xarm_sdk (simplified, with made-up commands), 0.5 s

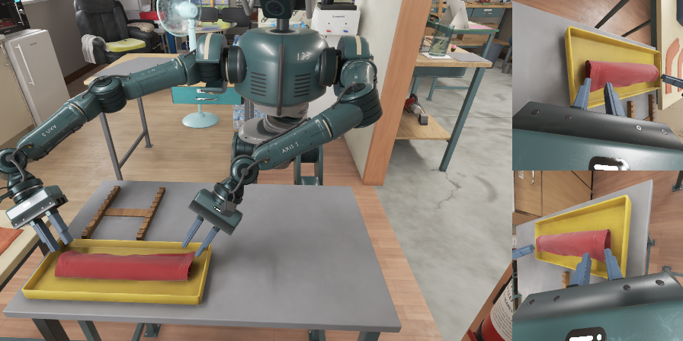R 574 -487 57, 39 55 -74, 29 -83 -47, 26. L 564 -181 58, 44 -52 -73, -24 -85 46, 26. Base. Camera 1064 -5 595, -84 -6 -55, -7 100 0
right.set_servo_cartesian([573.8, -486.6, 56.7, -147.5, -29.1, 1.9])
right.set_gripper_position(198)
left.set_servo_cartesian([564.0, -181.3, 57.5, 148.0, -30.0, 1.5])
left.set_gripper_position(197)
base.move(0.0, 0.0, 0.0)

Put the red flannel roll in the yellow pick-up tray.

right.set_servo_cartesian([520.3, -509.7, 126.2, -152.5, -16.3, 2.2])
left.set_servo_cartesian([509.6, -162.4, 125.9, 152.7, -16.8, 1.4])
base.move(-0.1, -0.1, 0.0)
